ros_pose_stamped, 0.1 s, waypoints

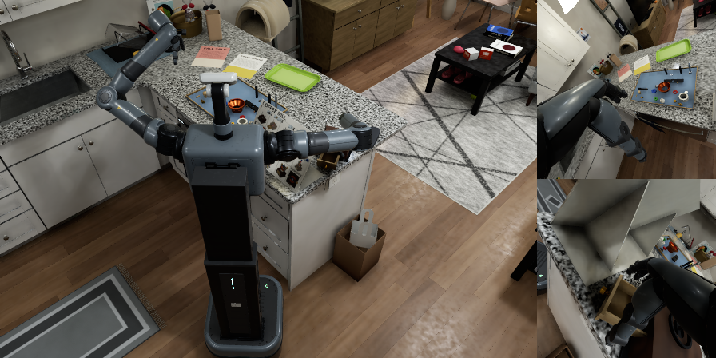R 462 -441 69, 2 1 -100, 34 94 2, 96, tips 17 -19 118, 30 112 120, 6 113 122, -19 113 117. L 547 255 583, 0 0 -100, -100 0 0, 96, tips 17 13 122, 29 -106 123, 6 -107 125, -18 -107 121. Base. Camera -1096 -234 1494, 70 5 -71, 4 -100 -2
right_pose: {position: {x: 0.4621, y: -0.4413, z: 0.0692}, orientation: {x: 0.170, y: 0.985, z: 0.008, w: 0.007}}
right_gripper: {position: 0.0960}
right_thumb: {thumb_x: 0.0167, thumb_y: -0.0188, thumb_z: 0.1184}
right_index: {index_x: 0.0297, index_y: 0.1117, index_z: 0.1197}
right_middle: {middle_x: 0.0056, middle_y: 0.1128, middle_z: 0.1217}
right_ring: {ring_x: -0.0186, ring_y: 0.1128, ring_z: 0.1174}
left_pose: {position: {x: 0.5466, y: 0.2555, z: 0.5827}, orientation: {x: 0.707, y: -0.707, z: 0.000, w: 0.001}}
left_gripper: {position: 0.0960}
left_thumb: {thumb_x: 0.0169, thumb_y: 0.0127, thumb_z: 0.1219}
left_index: {index_x: 0.0291, index_y: -0.1060, index_z: 0.1235}
left_middle: {middle_x: 0.0056, middle_y: -0.1069, middle_z: 0.1246}
left_ring: {ring_x: -0.0180, ring_y: -0.1070, ring_z: 0.1210}
base: {forward: 0.0000, left: 0.0000, turn_left: 0.000}

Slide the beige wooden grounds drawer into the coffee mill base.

right_pose: {position: {x: 0.4106, y: -0.4499, z: 0.0696}, orientation: {x: 0.170, y: 0.985, z: 0.012, w: 0.009}}
right_index: {index_x: 0.0294, index_y: 0.1115, index_z: 0.1204}
right_middle: {middle_x: 0.0056, middle_y: 0.1129, middle_z: 0.1216}
right_ring: {ring_x: -0.0183, ring_y: 0.1124, ring_z: 0.1178}
left_pose: {position: {x: 0.5467, y: 0.2553, z: 0.5828}, orientation: {x: 0.707, y: -0.707, z: 0.000, w: 0.001}}
